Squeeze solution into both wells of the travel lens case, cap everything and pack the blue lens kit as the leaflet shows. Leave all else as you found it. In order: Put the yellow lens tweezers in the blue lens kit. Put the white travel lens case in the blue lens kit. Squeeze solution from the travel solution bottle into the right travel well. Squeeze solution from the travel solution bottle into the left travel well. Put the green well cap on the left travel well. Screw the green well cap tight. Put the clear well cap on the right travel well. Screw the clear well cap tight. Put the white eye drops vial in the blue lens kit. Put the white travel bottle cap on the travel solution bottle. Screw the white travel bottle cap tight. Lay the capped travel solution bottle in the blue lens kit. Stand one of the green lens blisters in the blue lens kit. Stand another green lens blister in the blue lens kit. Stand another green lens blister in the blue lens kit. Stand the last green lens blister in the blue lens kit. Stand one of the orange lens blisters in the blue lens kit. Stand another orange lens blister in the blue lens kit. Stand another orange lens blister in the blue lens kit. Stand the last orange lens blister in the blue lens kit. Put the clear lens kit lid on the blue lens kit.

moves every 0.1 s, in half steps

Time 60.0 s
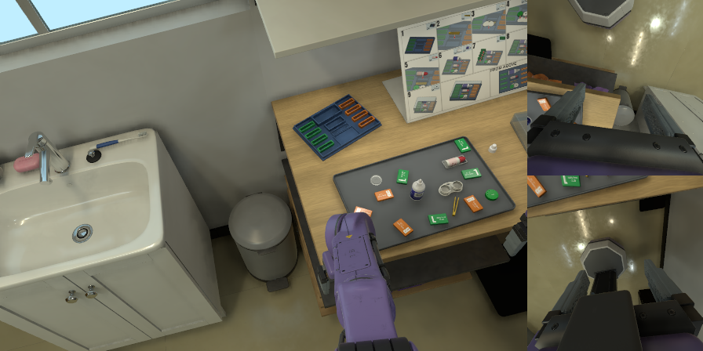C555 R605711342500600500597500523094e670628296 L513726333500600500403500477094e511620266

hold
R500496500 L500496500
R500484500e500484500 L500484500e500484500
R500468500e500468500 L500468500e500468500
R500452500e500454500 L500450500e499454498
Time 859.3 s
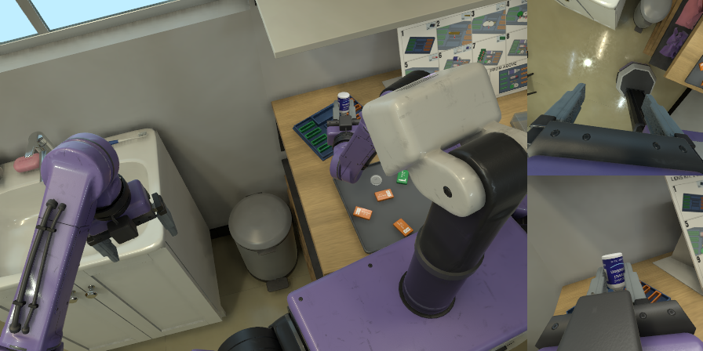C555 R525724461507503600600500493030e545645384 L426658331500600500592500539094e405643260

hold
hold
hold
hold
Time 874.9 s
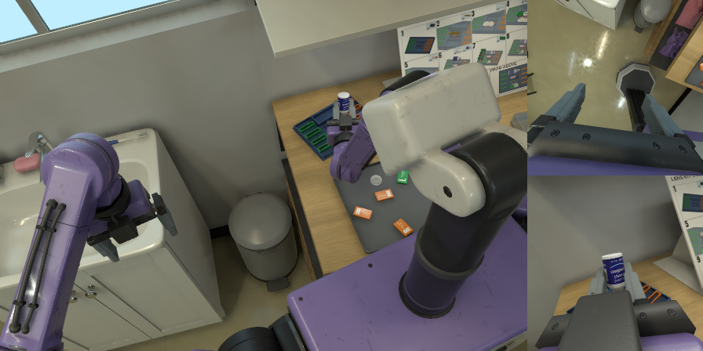C555 R525724461507503600600500493030e545645384 L426658331500600500592500539094e405643260

hold
hold
hold
hold
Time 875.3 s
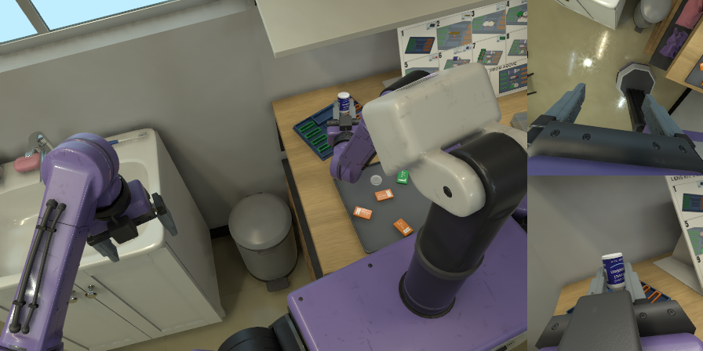C555 R525724461507503600600500493030e545645384 L426658331500600500592500539094e405643260

hold
hold
hold
hold
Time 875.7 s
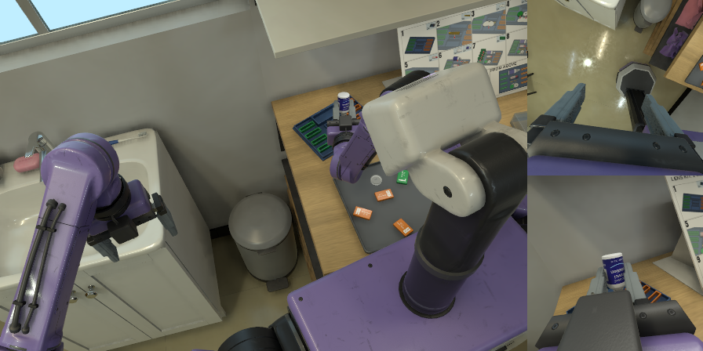C555 R525724461507503600600500493030e545645384 L426658331500600500592500539094e405643260

hold
hold
hold
hold
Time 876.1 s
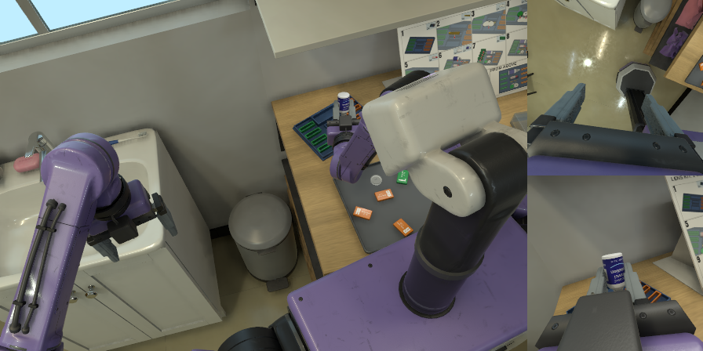C555 R525724461507503600600500493030e545645384 L426658331500600500592500539094e405643260

hold
hold
hold
hold
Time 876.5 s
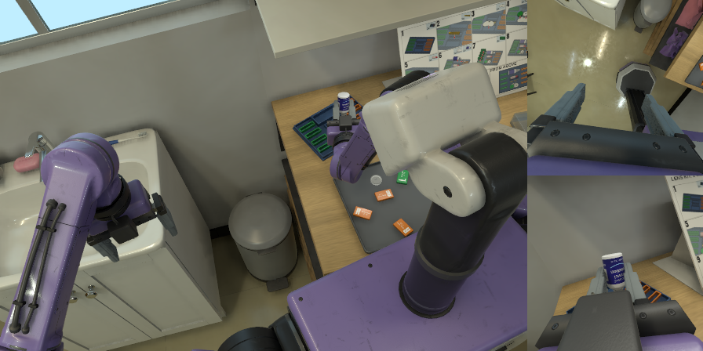C555 R525724461507503600600500493030e545645384 L426658331500600500592500539094e405643260

hold
hold
hold
hold
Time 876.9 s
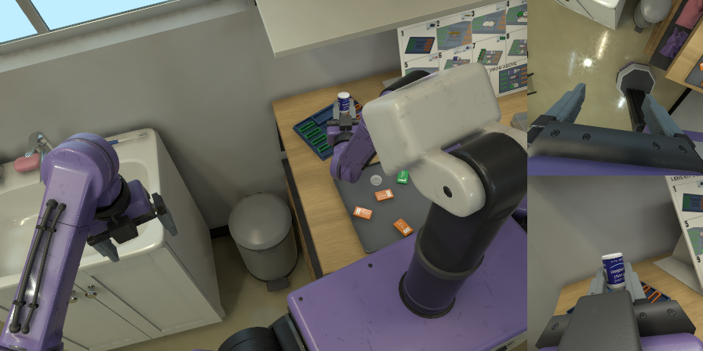C555 R525724461507503600600500493030e545645384 L426658331500600500592500539094e405643260

hold
hold
hold
hold
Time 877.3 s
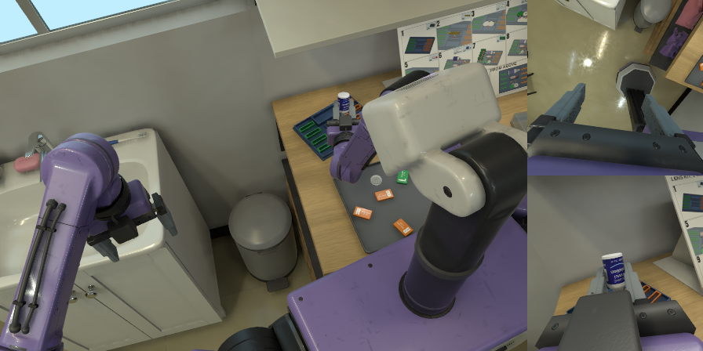C555 R525724461507503600600500493030e545645384 L426658331500600500592500539094e405643260

hold
hold
hold
hold
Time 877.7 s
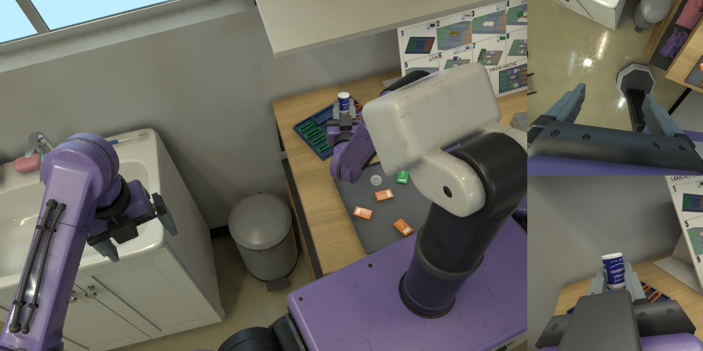C555 R525724461507503600600500493030e545645384 L426658331500600500592500539094e405643260

hold
hold
hold
hold
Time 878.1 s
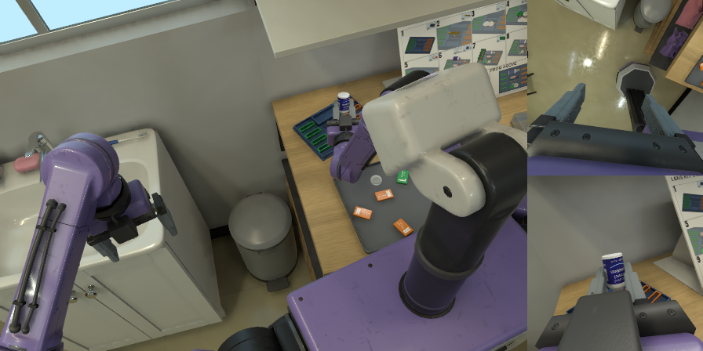C555 R525724461507503600600500493030e545645384 L426658331500600500592500539094e405643260

hold
hold
hold
hold
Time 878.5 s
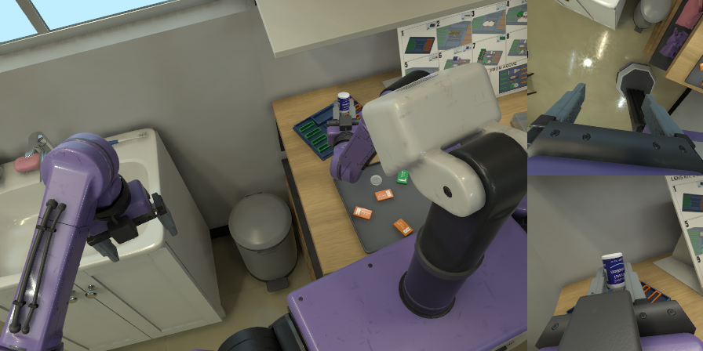C555 R525724461507503600600500493030e545645384 L426658331500600500592500539094e405643260

hold
hold
hold
hold
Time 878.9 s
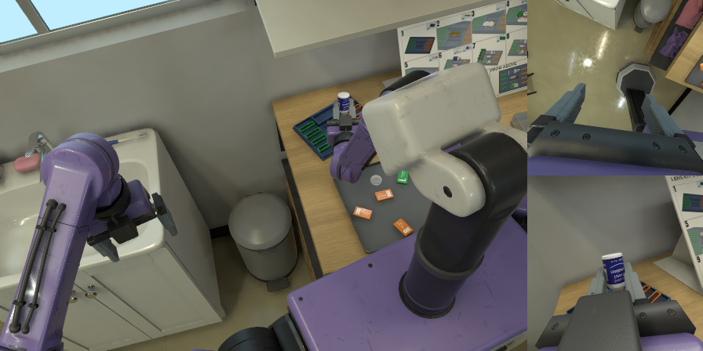C555 R525724461507503600600500493030e545645384 L426658331500600500592500539094e405643260

hold
hold
hold
hold
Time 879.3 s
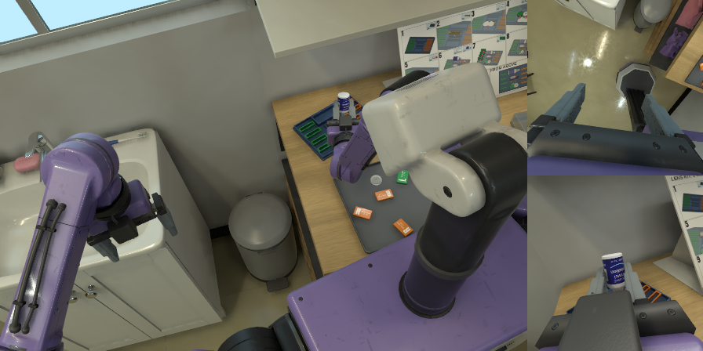C555 R525724461507503600600500493030e545645384 L426658331500600500592500539094e405643260

hold
hold
hold
hold
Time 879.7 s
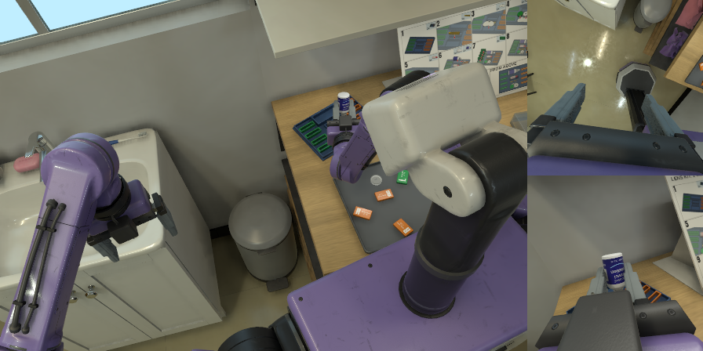C555 R525724461507503600600500493030e545645384 L426658331500600500592500539094e405643260

hold
hold
hold
hold
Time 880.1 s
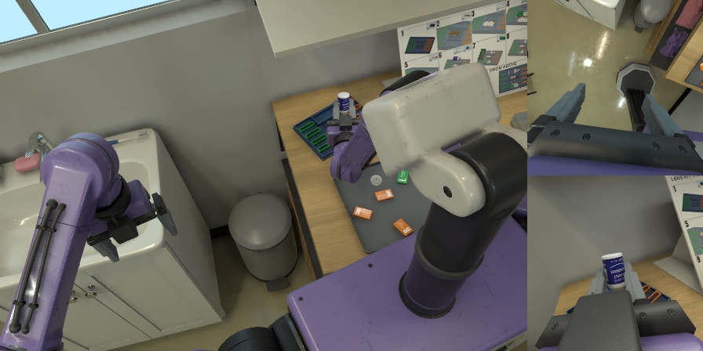C555 R525724461507503600600500493030e545645384 L426658331500600500592500539094e405643260

hold
hold
hold
hold
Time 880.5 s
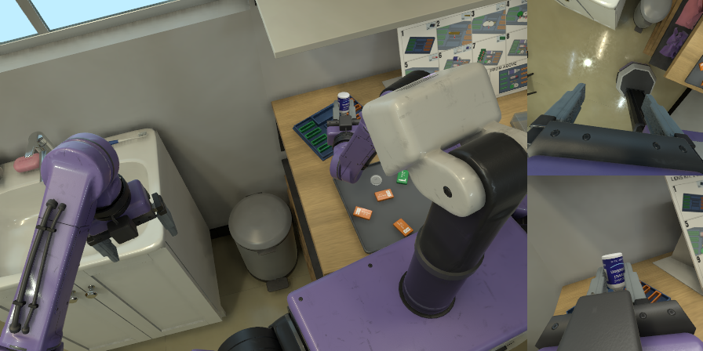C555 R525724461507503600600500493030e545645384 L426658331500600500592500539094e405643260

hold
hold
hold
hold
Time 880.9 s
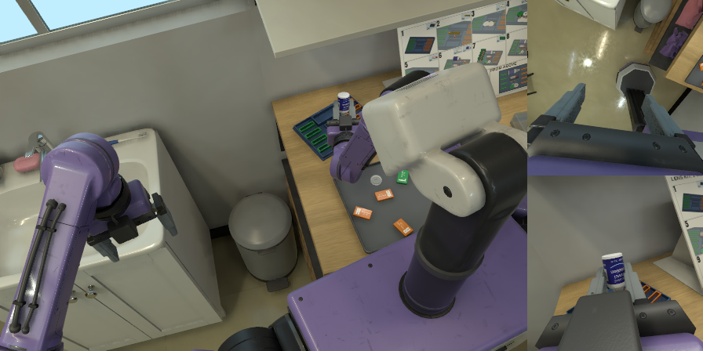C555 R525724461507503600600500493030e545645384 L426658331500600500592500539094e405643260

hold
hold
hold
hold
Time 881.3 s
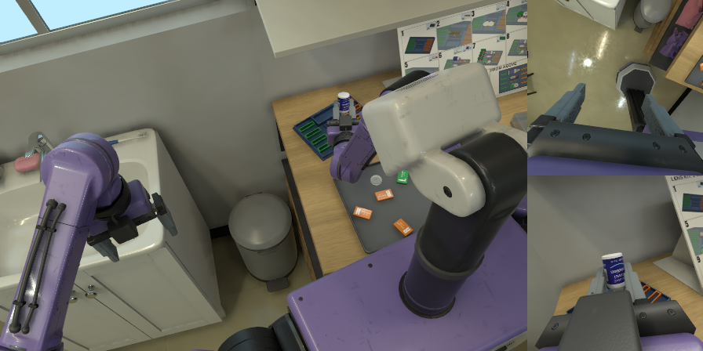C555 R525724461507503600600500493030e545645384 L426658331500600500592500539094e405643260

hold
hold
hold
hold
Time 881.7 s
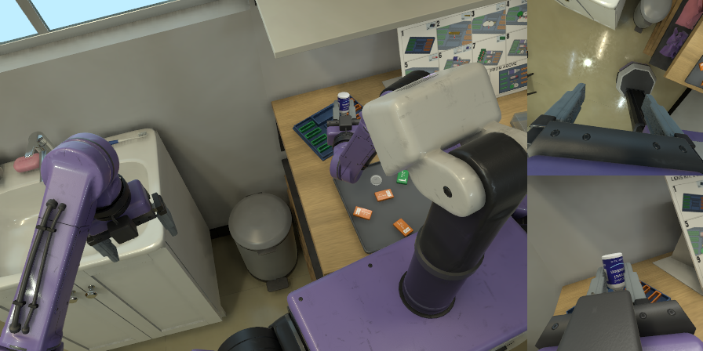C555 R525724461507503600600500493030e545645384 L426658331500600500592500539094e405643260

hold
hold
hold
hold
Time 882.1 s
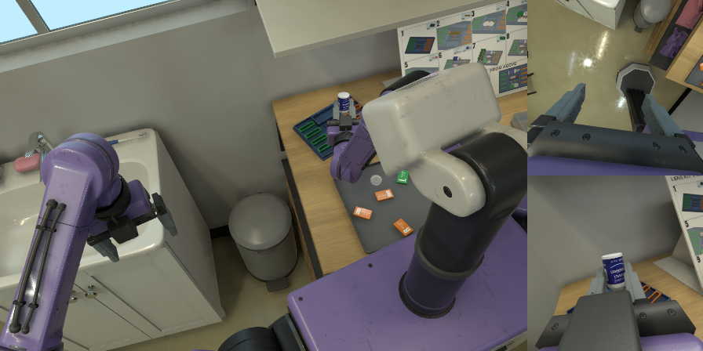C555 R525724461507503600600500493030e545645384 L426658331500600500592500539094e405643260

hold
hold
hold
hold
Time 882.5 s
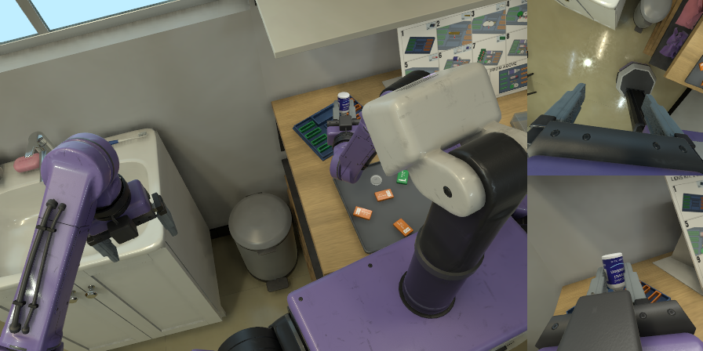C555 R525724461507503600600500493030e545645384 L426658331500600500592500539094e405643260

hold
hold
hold
hold
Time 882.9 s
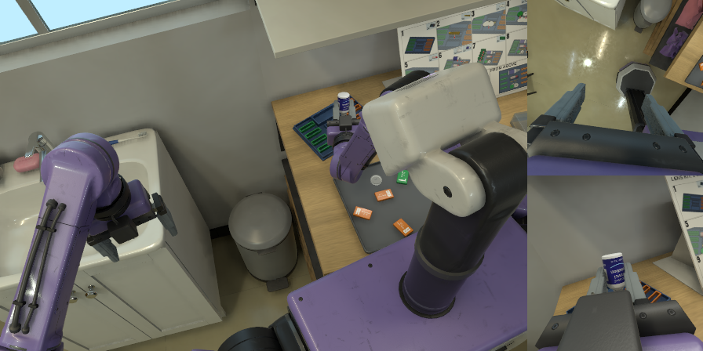C555 R525724461507503600600500493030e545645384 L426658331500600500592500539094e405643260

hold
hold
hold
hold
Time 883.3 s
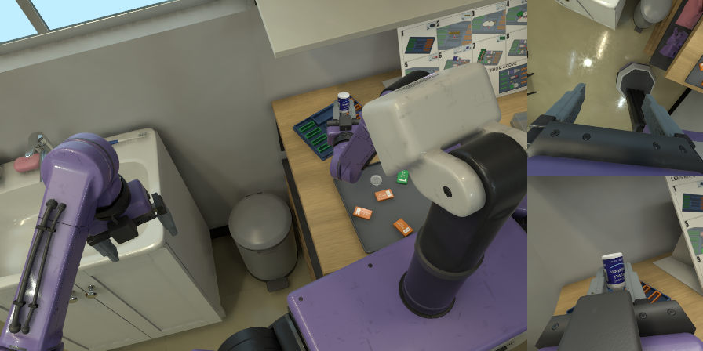C555 R525724461507503600600500493030e545645384 L426658331500600500592500539094e405643260

hold
hold
hold
hold
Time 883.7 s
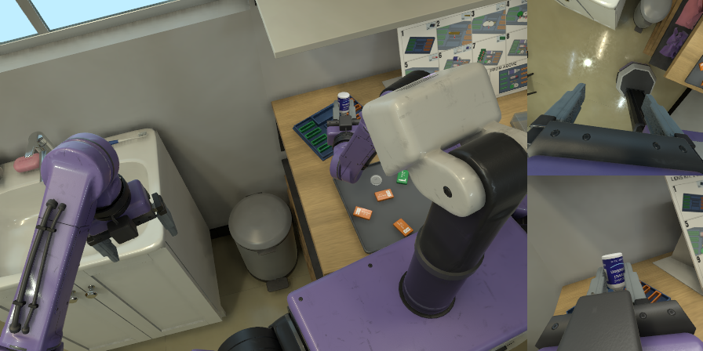C555 R525724461507503600600500493030e545645384 L426658331500600500592500539094e405643260

hold
hold
hold
hold
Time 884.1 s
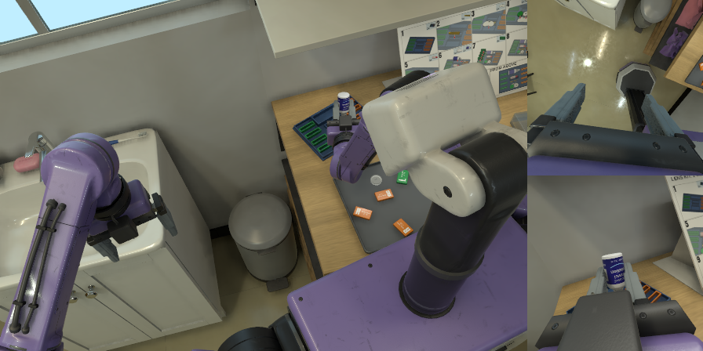C555 R525724461507503600600500493030e545645384 L426658331500600500592500539094e405643260

hold
hold
hold
hold
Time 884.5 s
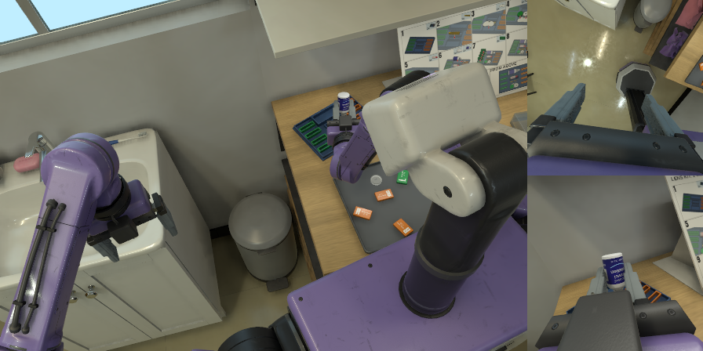C555 R525724461507503600600500493030e545645384 L426658331500600500592500539094e405643260

hold
hold
hold
hold
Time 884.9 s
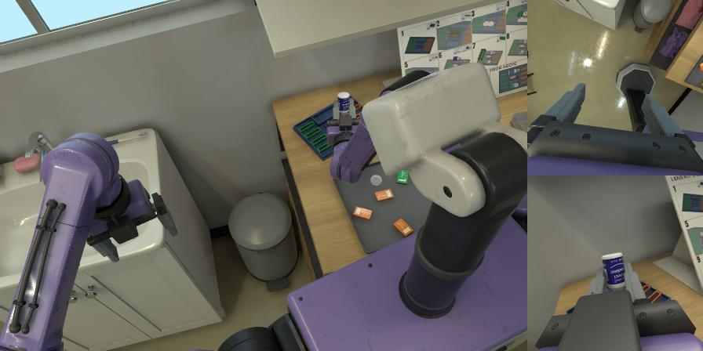C555 R525724461507503600600500493030e545645384 L426658331500600500592500539094e405643260

hold
hold
hold
hold
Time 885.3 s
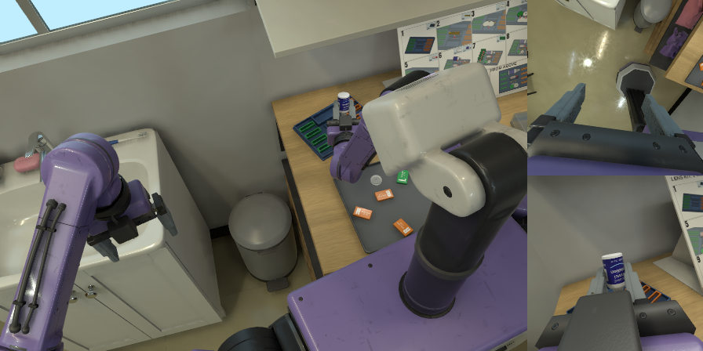C555 R525724461507503600600500493030e545645384 L426658331500600500592500539094e405643260

hold
hold
hold
hold
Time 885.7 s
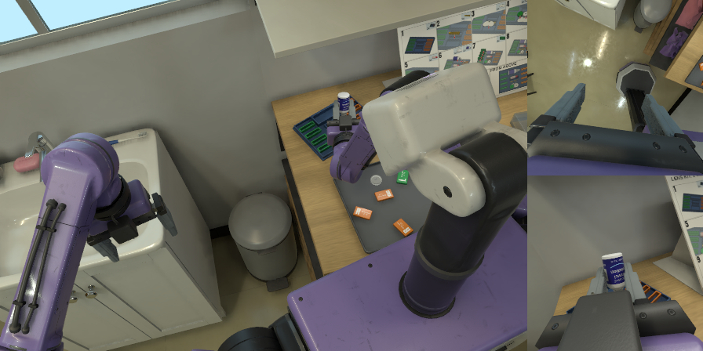C555 R525724461507503600600500493030e545645384 L426658331500600500592500539094e405643260

hold
hold
hold
hold
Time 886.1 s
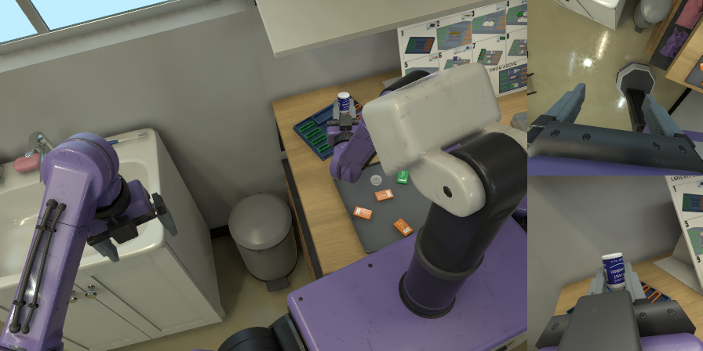C555 R525724461507503600600500493030e545645384 L426658331500600500592500539094e405643260

hold
hold
hold
hold
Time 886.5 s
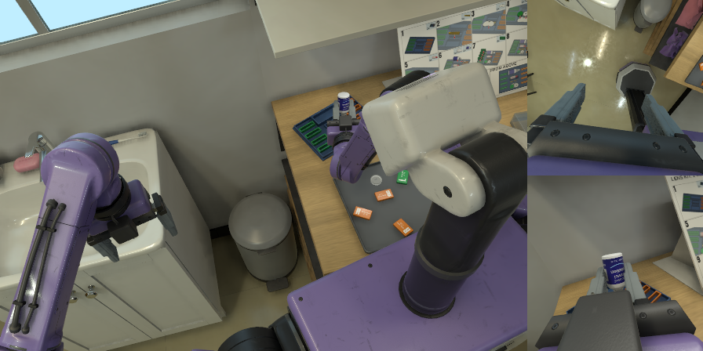C555 R525724461507503600600500493030e545645384 L426658331500600500592500539094e405643260

hold
hold
hold
hold
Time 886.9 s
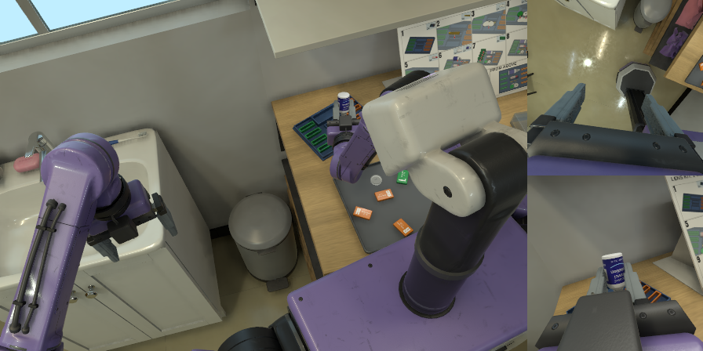C555 R525724461507503600600500493030e545645384 L426658331500600500592500539094e405643260

hold
hold
hold
hold
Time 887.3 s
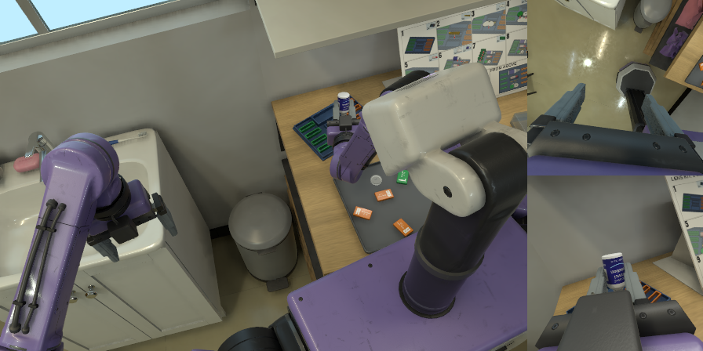C555 R525724461507503600600500493030e545645384 L426658331500600500592500539094e405643260

hold
hold
hold
hold
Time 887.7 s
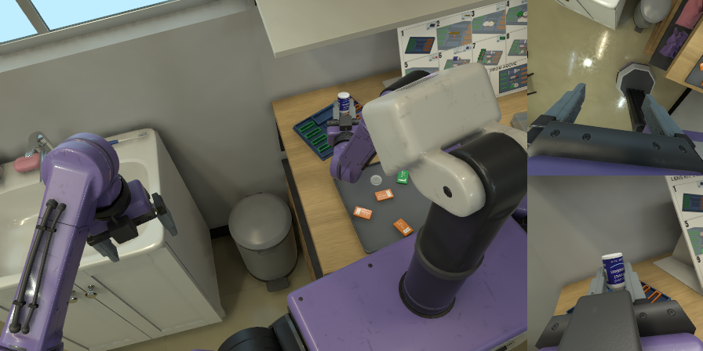C555 R525724461507503600600500493030e545645384 L426658331500600500592500539094e405643260

hold
hold
hold
hold
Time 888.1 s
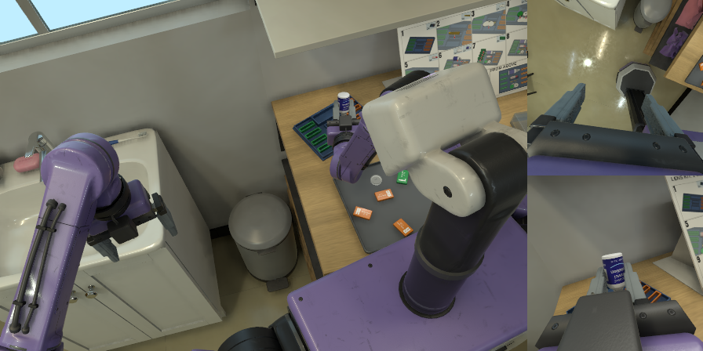C555 R525724461507503600600500493030e545645384 L426658331500600500592500539094e405643260

hold
hold
hold
hold
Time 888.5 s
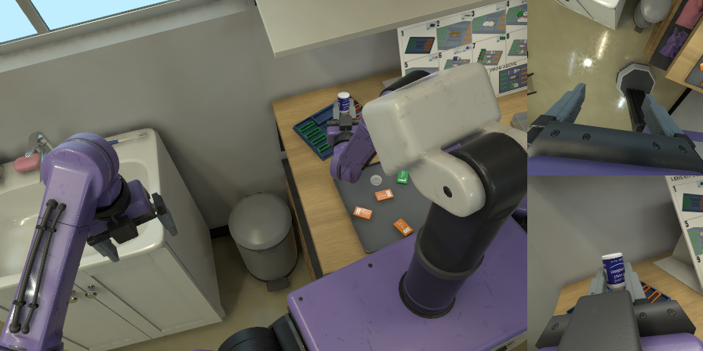C555 R525724461507503600600500493030e545645384 L426658331500600500592500539094e405643260

hold
hold
hold
hold
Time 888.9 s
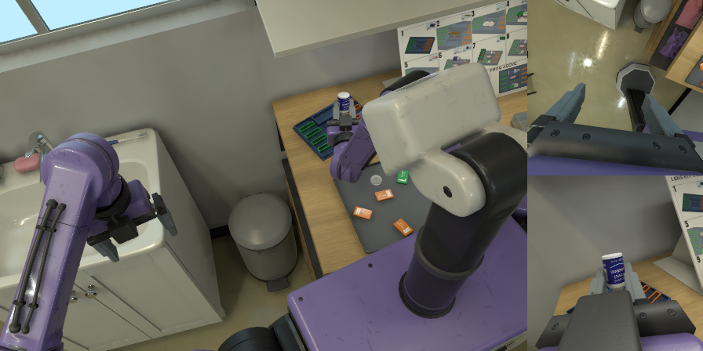C555 R525724461507503600600500493030e545645384 L426658331500600500592500539094e405643260

hold
hold
hold
hold
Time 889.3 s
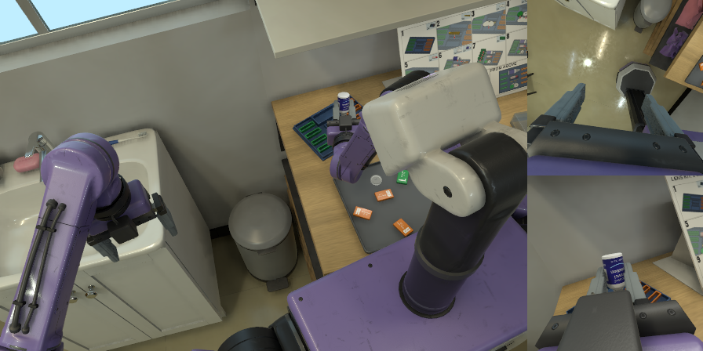C555 R525724461507503600600500493030e545645384 L426658331500600500592500539094e405643260

hold
hold
hold
hold
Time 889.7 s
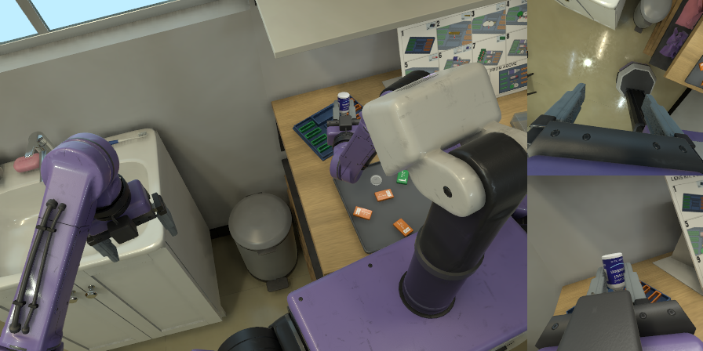C555 R525724461507503600600500493030e545645384 L426658331500600500592500539094e405643260

hold
hold
hold
hold
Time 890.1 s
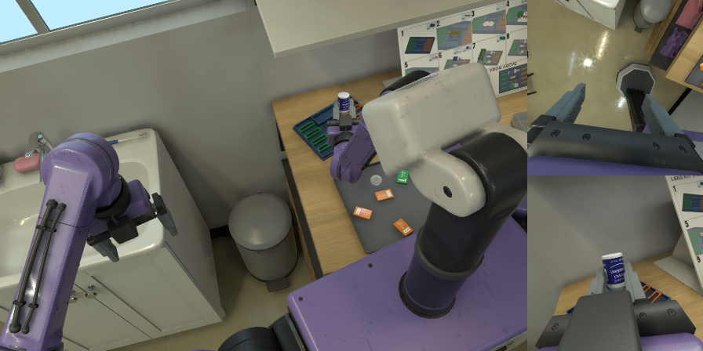C555 R525724461507503600600500493030e545645384 L426658331500600500592500539094e405643260

hold
hold
hold
hold
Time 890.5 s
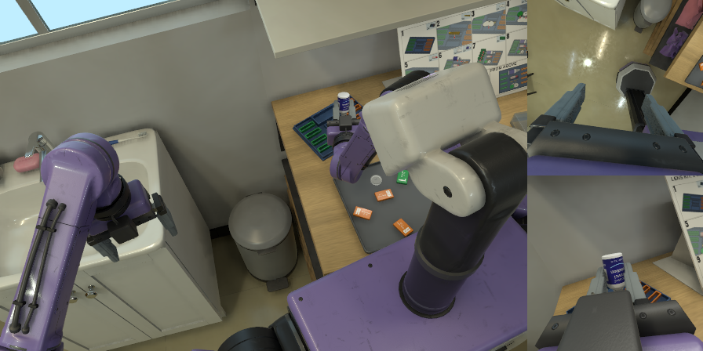C555 R525724461507503600600500493030e545645384 L426658331500600500592500539094e405643260

hold
hold
hold
hold
